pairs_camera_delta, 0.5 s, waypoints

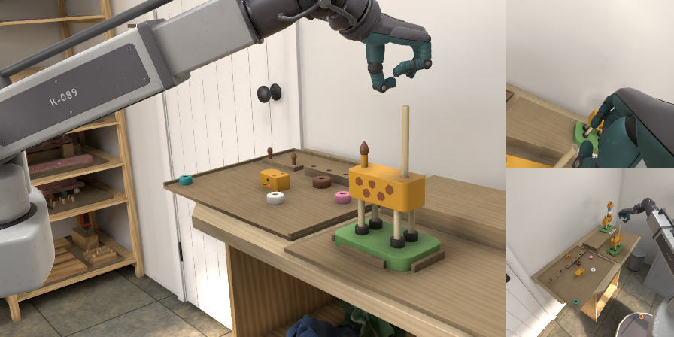R 235 -131 927, 28 84 46, 87 -43 25, 6, tips 18 29 104, 18 66 105, 6 36 87, -8 31 78, -18 32 70. Base. Camera 447, -6 -96 -27

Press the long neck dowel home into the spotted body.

position x=+0 y=+0 z=+0 rotation rx=+0.0 ry=+0.1 rz=+0.2 grip=+21 thumb thumb_x=+40 thumb_y=+71 thumb_z=-28 index index_x=+7 index_y=+72 index_z=-10 middle middle_x=-3 middle_y=+108 middle_z=+17 ring ring_x=-9 ring_y=+106 ring_z=+20 little little_x=-21 little_y=+78 little_z=+20 | base forward=+0 left=+0 turn_left=+0.0
